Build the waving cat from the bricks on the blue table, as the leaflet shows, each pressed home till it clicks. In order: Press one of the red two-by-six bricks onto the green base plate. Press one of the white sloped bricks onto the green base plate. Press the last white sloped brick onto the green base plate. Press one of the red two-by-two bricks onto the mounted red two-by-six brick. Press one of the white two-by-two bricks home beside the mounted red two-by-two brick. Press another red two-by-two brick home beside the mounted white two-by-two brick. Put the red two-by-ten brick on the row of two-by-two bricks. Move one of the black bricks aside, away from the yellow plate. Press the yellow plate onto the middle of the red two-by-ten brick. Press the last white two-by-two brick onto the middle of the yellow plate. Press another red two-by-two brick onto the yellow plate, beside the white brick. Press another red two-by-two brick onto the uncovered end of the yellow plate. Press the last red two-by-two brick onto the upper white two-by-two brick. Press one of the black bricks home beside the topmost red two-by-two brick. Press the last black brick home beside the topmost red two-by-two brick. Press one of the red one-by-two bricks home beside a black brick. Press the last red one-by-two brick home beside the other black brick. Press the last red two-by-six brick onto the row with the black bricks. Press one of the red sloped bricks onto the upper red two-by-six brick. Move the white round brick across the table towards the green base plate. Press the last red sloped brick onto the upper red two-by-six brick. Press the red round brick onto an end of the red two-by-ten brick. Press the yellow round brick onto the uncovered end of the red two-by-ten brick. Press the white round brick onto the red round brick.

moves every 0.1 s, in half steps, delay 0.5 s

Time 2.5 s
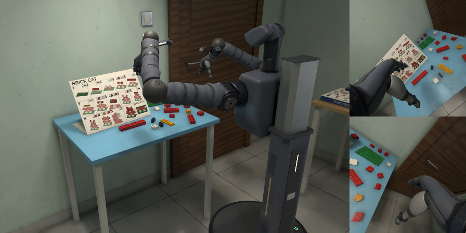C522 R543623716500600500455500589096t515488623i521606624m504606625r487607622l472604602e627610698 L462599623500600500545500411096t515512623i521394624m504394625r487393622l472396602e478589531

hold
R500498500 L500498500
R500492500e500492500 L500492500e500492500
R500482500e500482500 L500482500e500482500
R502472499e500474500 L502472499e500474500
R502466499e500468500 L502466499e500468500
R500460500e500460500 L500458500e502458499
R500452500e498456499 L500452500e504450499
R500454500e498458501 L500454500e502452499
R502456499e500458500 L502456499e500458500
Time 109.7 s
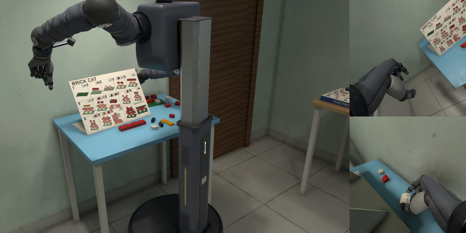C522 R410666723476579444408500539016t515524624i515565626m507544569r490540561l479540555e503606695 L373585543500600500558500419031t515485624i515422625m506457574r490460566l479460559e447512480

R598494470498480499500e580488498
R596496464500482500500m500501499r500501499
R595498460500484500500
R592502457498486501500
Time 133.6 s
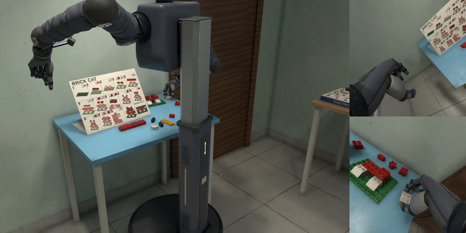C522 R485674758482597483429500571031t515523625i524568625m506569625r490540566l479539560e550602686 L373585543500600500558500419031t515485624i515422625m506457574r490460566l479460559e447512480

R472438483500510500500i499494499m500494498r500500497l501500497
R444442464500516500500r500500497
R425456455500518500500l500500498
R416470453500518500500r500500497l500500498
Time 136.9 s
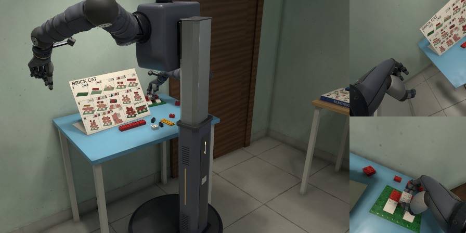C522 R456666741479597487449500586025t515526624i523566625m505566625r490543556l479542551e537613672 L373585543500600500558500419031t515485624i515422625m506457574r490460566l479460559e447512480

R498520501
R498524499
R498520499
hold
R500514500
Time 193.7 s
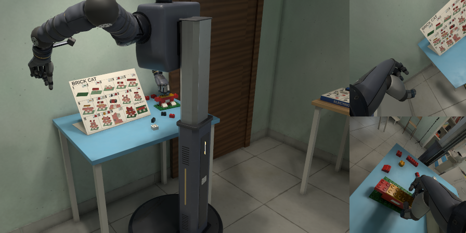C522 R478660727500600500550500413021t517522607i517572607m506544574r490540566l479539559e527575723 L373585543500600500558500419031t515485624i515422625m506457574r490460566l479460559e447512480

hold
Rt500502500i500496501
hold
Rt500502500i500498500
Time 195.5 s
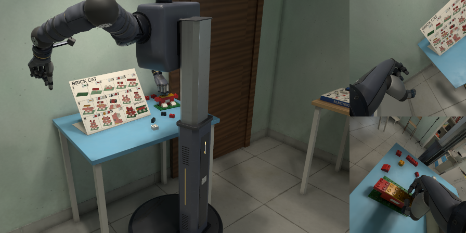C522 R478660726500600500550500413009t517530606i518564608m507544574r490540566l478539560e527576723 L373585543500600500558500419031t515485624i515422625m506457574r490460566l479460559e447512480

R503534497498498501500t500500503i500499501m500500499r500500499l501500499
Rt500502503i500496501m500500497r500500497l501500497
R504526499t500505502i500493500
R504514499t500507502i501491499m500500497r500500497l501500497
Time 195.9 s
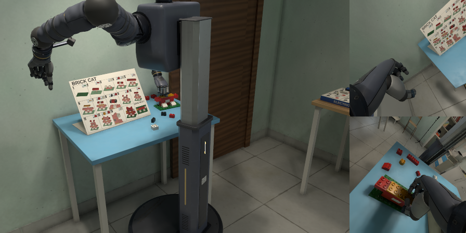C522 R478662727500600501549501413008t518531603i518564607m507544574r490540566l478539560e525577723 L373586543500600500558500419031t515485624i515422625m506457574r490460566l479460559e447512480

R504504499t500505502i501493499m500500497r500500497l501500497
R504496501i501494499m500500497r500500497
R504488501t500501502i501496499m500500497r500500497l500500498
R502484499i500497500m500500497r500500497l500500498
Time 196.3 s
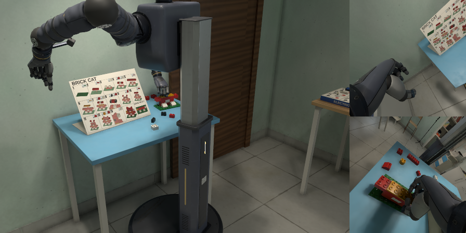C522 R478663727500600501550501413007t518532601i518564605m507544573r490540565l479539559e525578722 L373586542500600500558500419031t515485624i515422625m506457574r490460566l479460559e447512480

R499486498t500492503i499507503m500500503r500500502l499501504
Rl500500506
hold
Rm500500504r500500502l500500502
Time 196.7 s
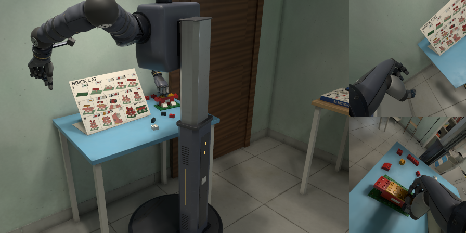C522 R478662726500600500550500414001t518536603i518561606m507544569r490540561l479539555e526577723 L373586543500600500558500419031t515485624i515422625m506457574r490460566l479460559e447513480

Rr500500502
Rr500500502
Rr500500502
hold
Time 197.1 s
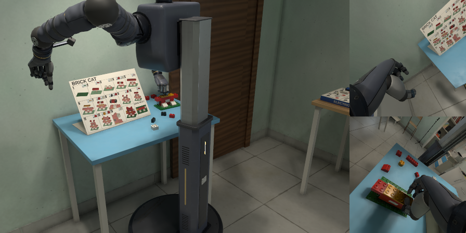C522 R478660726500600500550500413009t518530606i518564608m507543571r490540562l479539558e527576723 L373585543500600500558500419031t515485624i515422625m506457574r490460566l479460559e447512480

Rr500501501
hold
hold
R491484492t499494500i499506500
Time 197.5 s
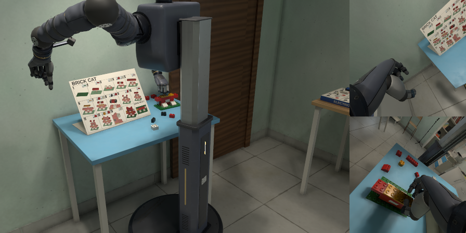C522 R478660726500600500550500413010t518529606i518565608m507543574r490540565l478540559e527576723 L373585543500600500558500419031t515485624i515422625m506457574r490460566l479460559e447512480

R484472486t498486502i498514500
R487478491t497488501
Rt499492501
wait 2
Rt500499501i500501502m500500501
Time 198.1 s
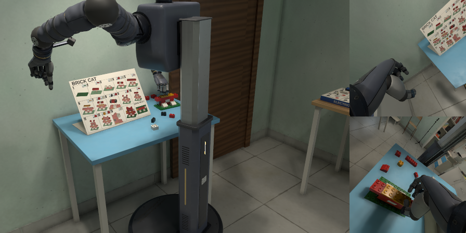C522 R477657725500600500550500414015t518526606i517568608m507543574r491540566l478540559e527575723 L373585543500600500558500419031t515485624i515422625m506457574r490460566l479460559e447512480

Rt501495508i500507510m499501512
Rt502486514i502517516m498511532
Rt498478514i504523513m499540547
Rt499478507i507517505m501559537
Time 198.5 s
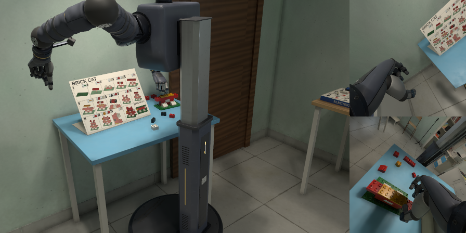C522 R476656725500600500550500413031t516516608i516579608m507543574r491540566l478540559e527575724 L373585543500600500558500419031t515485624i515422625m506457574r490460566l479460559e447512480

Rt499487501m502545518
Rt499494499i504502500m501525502
Rm500511500
hold
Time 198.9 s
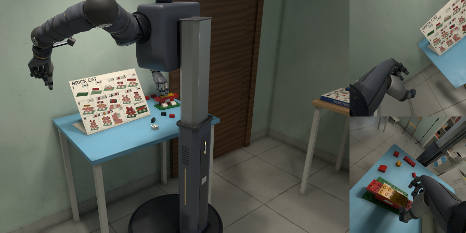C522 R476656725500600500550500413049t518506619i516592622m505547597r491540566l478540559e527575724 L373585543500600500558500419031t515485624i515422625m506457574r490460566l479460559e447512480

hold
hold
hold
hold
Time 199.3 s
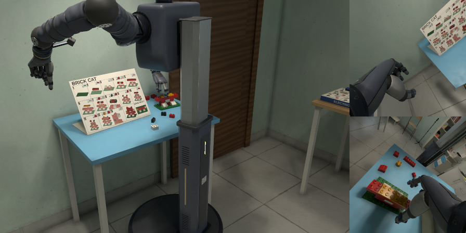C522 R476656725500600500550500413096t515488623i523604625m506601625r491540566l478540559e527575724 L373585543500600500558500419031t515485624i515422625m506457574r490460566l479460559e447512480

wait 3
R487494470t500510501i500491501m500494499
R477488436t500516501i500484501m500488499
R476488409500498500500t500515501i500486501m500488500
R480494395t500512500i500488500m500487500
R485502388499498498500t500513500i500488500m500487500
R488506387t500507500i500490500m500488500
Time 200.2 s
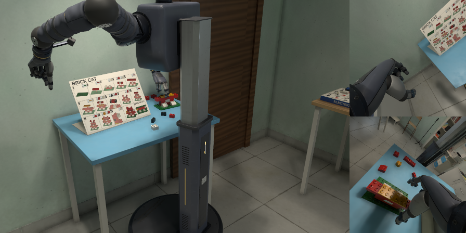C522 R476656724500600500550500413096t515488623i524606624m506606626r491540566l478540559e527575724 L373585543500600500558500419031t515485624i515422625m506457574r490460566l479460559e447512480

R493510388498498501500t500505500i500495500m500495500
R495510389t500503500i500498500m500495500
R497512388500498500500i500498500m500499500
R497514387t501509499i500495499m500496499r500500498l501500498
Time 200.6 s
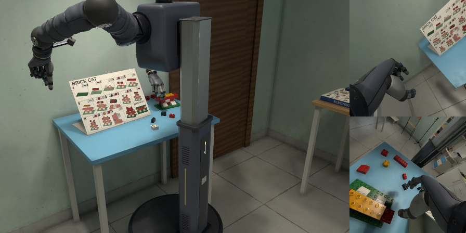C522 R471654704500600500551500414068t515506624i524587626m506590625r491540566l478540559e527577722 L373585543500600500558500419031t515485624i515422625m506457574r490460566l479460559e447512480

R499516388t500502500i500498500m500499500r499500500l501499500
R500518390498498501500t500499500i500501500m500499500
R500522392
R501526396r500500501
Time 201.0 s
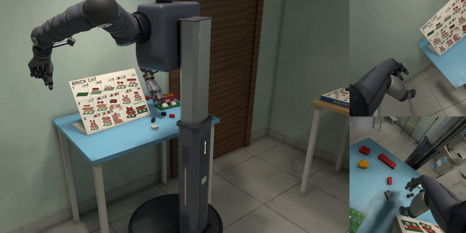C522 R469656679500600500552500415052t515514624i523580626m506581625r491540566l478540559e525584718 L373585543500600500558500419031t515485624i515422625m506457574r490460566l479460559e447512480

R500530419
R501530446
R501518473
hold
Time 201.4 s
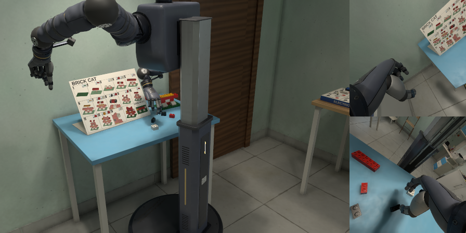C522 R469660655500600500554500416047t515516624i524578625m506579625r490540565l479539559e520594711 L373585543500600500558500419031t515485624i515422625m506457574r490460566l479460559e447512480

R500500500
hold
R500502500t500504500i500496500m500497500
R499512498t500505500i500495500m500496500
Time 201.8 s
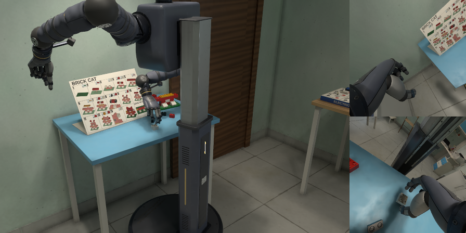C522 R469666639500600500554500416049t515515624i523579625m506579625r490540566l479539559e515602702 L373586543500600500558500419031t515485624i515422625m506457574r490460566l479460559e447512480

R499522496t500505500i500495500m500496500
R499528496t500504500i500495500m500496500
R498528499t500504500i500495500m500496500
R500522500i500495500m500496500
R500514500t500504500i500495500m500496500
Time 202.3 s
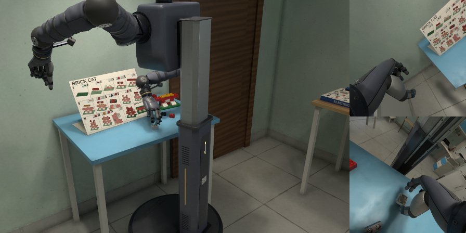C522 R469667638500600500554500416046t515516624i523577625m506578625r490540566l479539559e515603701 L373585543500600500558500419031t515485624i515422625m506457574r490460566l479460559e447512480

Rt500504500i500495500m500496500
Rt500504500i500495500m500496500
Rt500499500i500501500m500496501
R501496502i500501500m500496501
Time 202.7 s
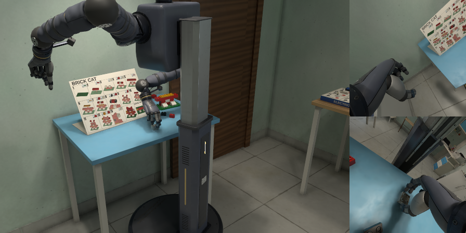C522 R469672638500600500554500416036t515521624i523571625m506573625r490540566l479539559e514604699 L373585543500600500558500419031t515485624i515422625m506457574r490460566l479460559e447512480

R501472504t500504499i500496499m500500499
R501444510t501511498i499494499m500499498r500500498l500501499
R505438540t501515497i499492498m500497498r500500497l500500497
R510444572l501500497
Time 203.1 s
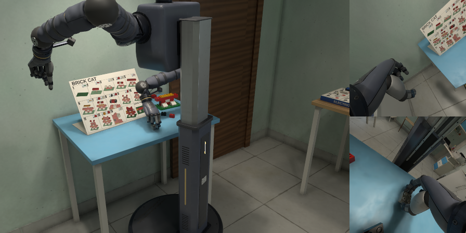C522 R468673638500600500554500416029t515524625i524567626m506569625r490540566l479539559e514605698 L373585543500600500558500419031t515485624i515422625m506457574r490460566l479460559e447512480

R514454592r500500497l501500497
R514464598r500500497l501501497
R516470599m500495498
R514474600r500500497l500500498
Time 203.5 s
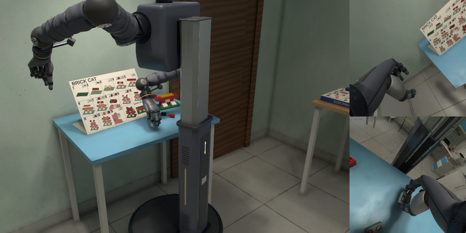C522 R469667639500600500554500416029t515523624i524566626m506568625r490540566l479539559e515603701 L373585543500600500558500419031t515485624i515422625m506457574r490460566l479460559e447512480

R514478600l500500498
R515480602m500496499r500501497l500500498
R515482602
R515486602
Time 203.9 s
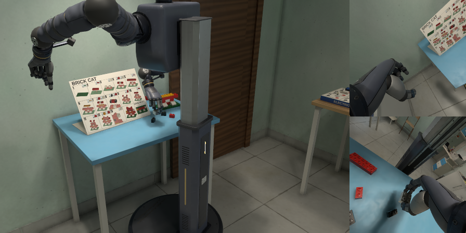C522 R471657657500600500553500416027t515525624i524566626m506568625r490540562l479539555e522593712 L373585543500600500558500419031t515485624i515422625m506457574r490460566l479460559e447512480

R515488604r500501499l500501499
R515488604
R515490602
R515492602r499501499l500501499
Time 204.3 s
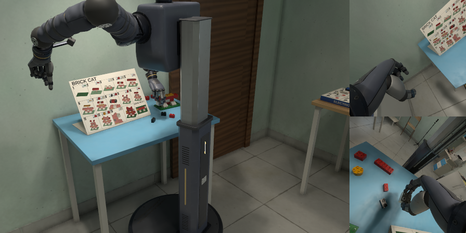C522 R474652679500600499553500416027t515525624i524566626m506567625r490540559l479540553e529581719 L373585543500600500558500419031t515485624i515422625m506457574r490460566l479460559e447512480

R515498602
R515502596
R511512574
R506518550
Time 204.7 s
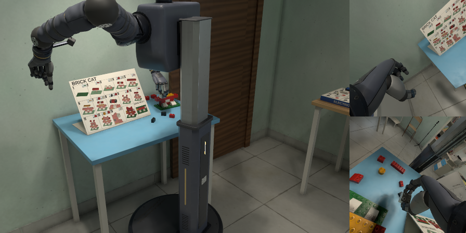C522 R478649701500600499553499415027t515525624i524566626m506568625r490541557l479541552e534573723 L373585543500600500558500419031t515485624i515422625m506457574r490460566l479460559e447512480

R503514524
hold
hold
hold
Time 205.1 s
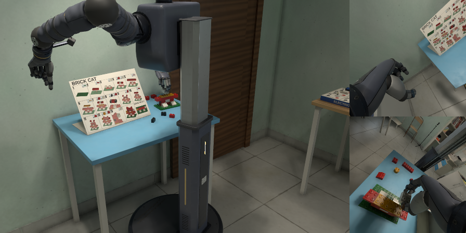C522 R481648723500600499553499415027t515525624i524566626m506568625r490542556l478542551e533570725 L373585543500600500558500419031t515485624i515422625m506457574r490460566l479460559e447512480

R502506499502506499500t503516496i499491498m500494498r500501500
R503512497502510499500t504527491i498485495m499488495r500501501l501500501
R503514497500508500500t505537485i497480493m499483493
R500514500r500501500
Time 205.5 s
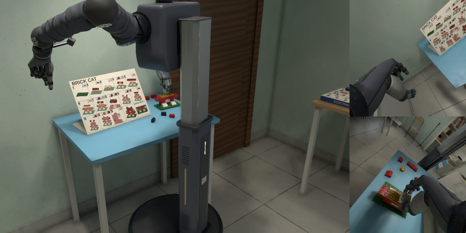C522 R482651730500600499553499415027t515525624i524566626m506568625r490542556l478542551e531571725 L373585543500600500558500419031t515485624i515422625m506457574r490460566l479460559e447512480

R498512501t504537485i497479493
R500510500r500500499l500500499
R500508500
R500506500
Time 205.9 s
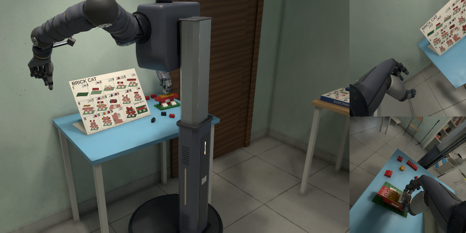C522 R482652730500600500550500414027t515525624i524566626m506567625r490543556l478542551e532571724 L373585543500600500558500419031t515485624i515422625m506457574r490460566l479460559e447512480

R502506499
hold
hold
R501504502500498500500
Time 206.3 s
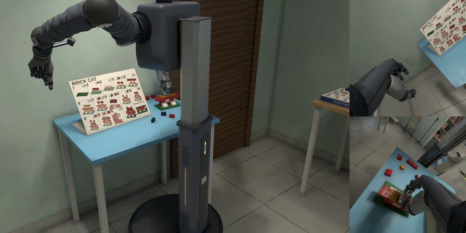C522 R482654730500600500549500413025t515526624i523566626m506566624r490543557l479542552e531573724 L373585543500600500558500419031t515485624i515422625m506457574r490460566l479460559e447512480

R501504504500496500500
R501504504500496500500
R502504501
R500504500
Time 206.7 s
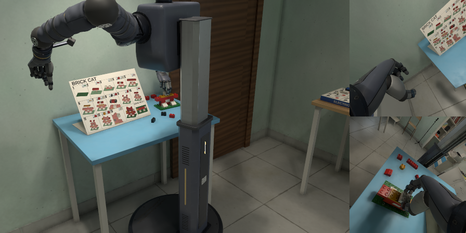C522 R482655730500600500549500413025t515526624i523566626m506566624r490543556l478542551e531573724 L373586543500600500558500419031t515485624i515422625m506457574r490460566l479460559e447512480

hold
R501510502
R501516502e494500502
R501522502
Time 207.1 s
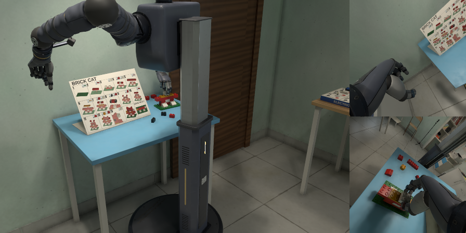C522 R482655730500600500551500414025t515526624i523566626m506566624r490543556l478542551e530573724 L373586543500600500558500419031t515485624i515422625m506457574r490460566l479460559e447512480

R502528501
hold
hold
R503520503
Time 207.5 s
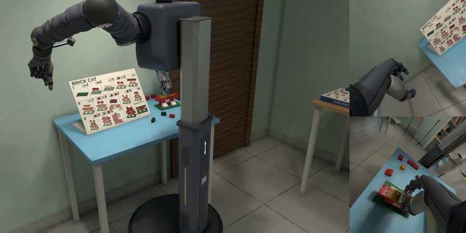C522 R482655730500600500551500414025t515526624i523566626m506566624r490543556l478542551e530573724 L373585543500600500558500419031t515485624i515422625m506457574r490460566l479460559e447512480

R503514503
R501512502
R501508502
hold
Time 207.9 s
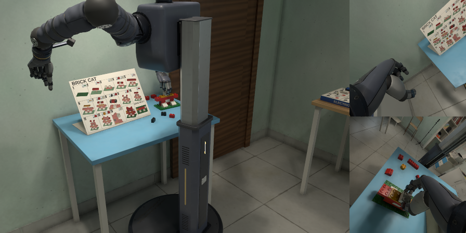C522 R482655730500600500551500414025t515526624i523565625m506566624r490543556l478542551e530573724 L373586542500600500558500419031t515485624i515422625m506457574r490460566l479460559e447512480

hold
hold
R501506502
R501504502500498500500
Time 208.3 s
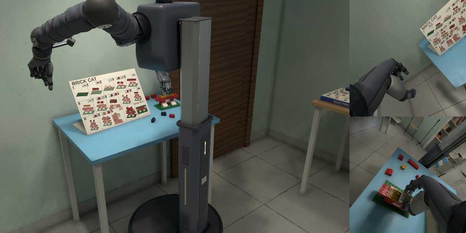C522 R482655730500600500551500414025t515526624i523566625m506566624r490543556l478542551e530573724 L373586543500600500558500419031t515485624i515422625m506457574r490460566l479460559e447513480

R501504504
hold
R502504501
R504502499
R500502500
R498504501
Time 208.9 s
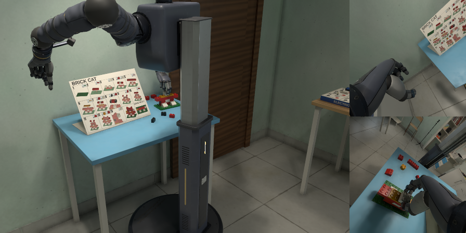C522 R482655730500600500551500414025t515526624i523566626m506566624r490543556l478542551e530572724 L373585543500600500558500419031t515485624i515422625m506457574r490460566l479460559e447513480

R498508501
R500516500
R501522502
R501524502
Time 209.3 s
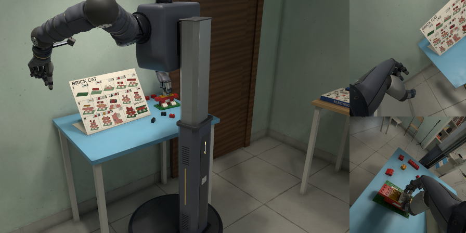C522 R482655730500600500552500414025t515526624i523566626m506566624r490543556l478542551e530572724 L373585543500600500558500419031t515485624i515422625m506457574r490460566l479460559e447513480

R502524501
hold
R501518502
R501512502
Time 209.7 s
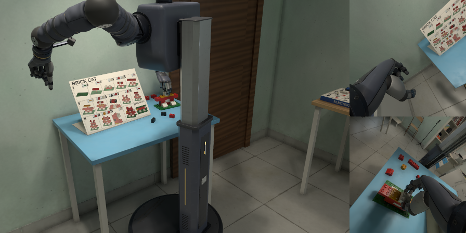C522 R482656730500600500552500414025t515526624i523566626m506566624r490543556l478542551e530573724 L373585543500600500558500419031t515485624i515422625m506457574r490460566l479460559e447513480

R501508502
R502506501
hold
R501506502
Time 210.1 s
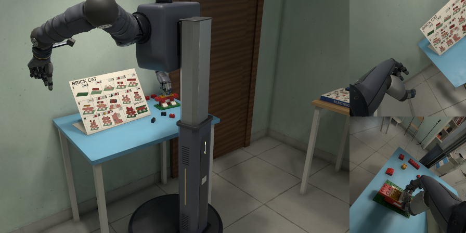C522 R482656730500600501552500414025t515526624i523566625m506566624r490543556l478542551e529573724 L373586542500600500558500419031t515485624i515422625m506457574r490460566l479460559e447512480

hold
hold
R501504502t502520494i499490497m500492497
R501502502t501500500i500499500m500499500
